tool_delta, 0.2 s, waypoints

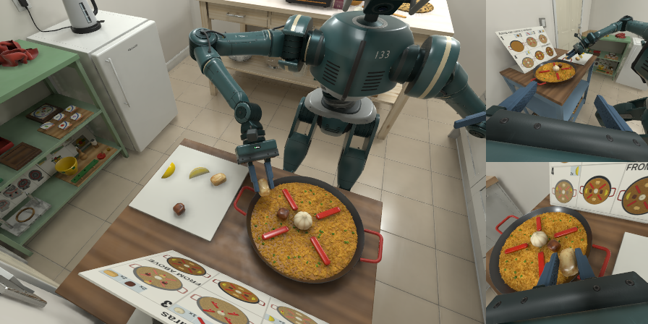R 53 571 403, 20 59 -78, -97 0 -25, 31. L 572 430 452, -94 31 -10, -3 22 98, 110. Base. Camera 664, -1 76 65, 100 1 0

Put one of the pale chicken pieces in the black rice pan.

R502475506515500489496 L500500500 B500500500
